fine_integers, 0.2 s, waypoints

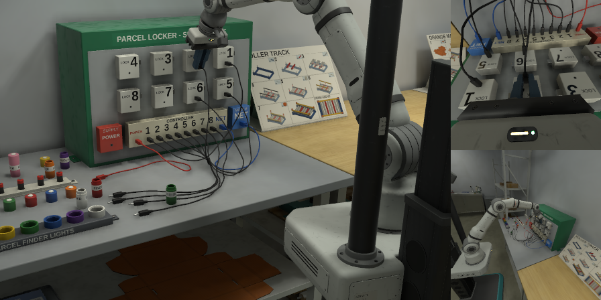R 746 244 288, 46 12 -88, -26 97 0, 11. Base. Camera -940 721 618, 90 -30 -33, -31 -95 2
74597,24351,28800,-3416,26306,883,1087,0,0,0

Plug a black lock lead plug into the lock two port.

74448,24419,28868,-3545,26313,811,2087,-14,1,0
